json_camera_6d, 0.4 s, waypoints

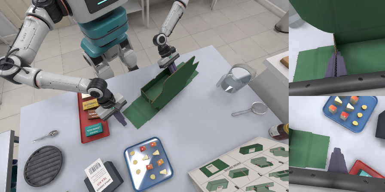R -106 138 691, 27 65 71, -73 62 -29, 0. L 209 -106 841, 49 77 41, -73 62 -29, 2. Base. Camera 1496, -4 -47 -88
{"right": {"position": [-0.106, 0.138, 0.691], "rotation": [0.630, 0.437, -0.642, -0.728, 0.621, -0.291], "gripper": 0.000}, "left": {"position": [0.209, -0.106, 0.841], "rotation": [0.477, 0.157, -0.865, -0.731, 0.617, -0.291], "gripper": 0.002}, "base": [0.000, 0.000, 0.000]}

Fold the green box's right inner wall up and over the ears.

{"right": {"position": [-0.108, 0.156, 0.718], "rotation": [0.630, 0.437, -0.642, -0.728, 0.621, -0.291], "gripper": 0.040}, "left": {"position": [0.209, -0.103, 0.847], "rotation": [0.478, 0.159, -0.864, -0.731, 0.617, -0.291], "gripper": 0.000}, "base": [0.000, 0.000, 0.000]}
